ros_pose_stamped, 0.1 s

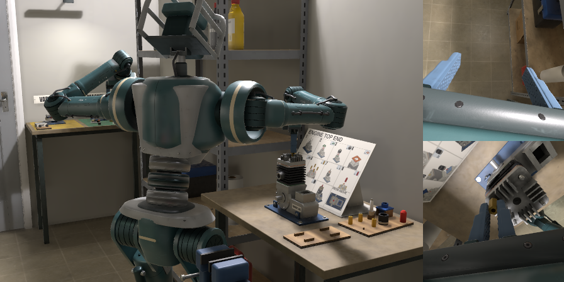R 533 -163 237, 0 0 -100, -90 -44 0, 12. L 339 530 422, 46 49 -74, 72 -69 0, 95. Base. Camera -1178 -864 612, 83 52 -18, 53 -85 -1
right_pose: {position: {x: 0.5327, y: -0.1628, z: 0.2368}, orientation: {x: -0.848, y: 0.529, z: -0.002, w: 0.001}}
right_gripper: {position: 0.0124}
left_pose: {position: {x: 0.3393, y: 0.5297, z: 0.4219}, orientation: {x: -0.858, y: -0.367, z: -0.329, w: 0.143}}
left_gripper: {position: 0.0950}
base: {forward: 0.0000, left: 0.0000, turn_left: 0.000}

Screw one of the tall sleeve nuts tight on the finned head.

right_pose: {position: {x: 0.5326, y: -0.1630, z: 0.2370}, orientation: {x: -0.692, y: 0.722, z: -0.001, w: 0.002}}
right_gripper: {position: 0.0090}
left_pose: {position: {x: 0.3393, y: 0.5296, z: 0.4221}, orientation: {x: -0.858, y: -0.367, z: -0.329, w: 0.143}}
base: {forward: -0.0002, left: -0.0001, turn_left: 0.000}
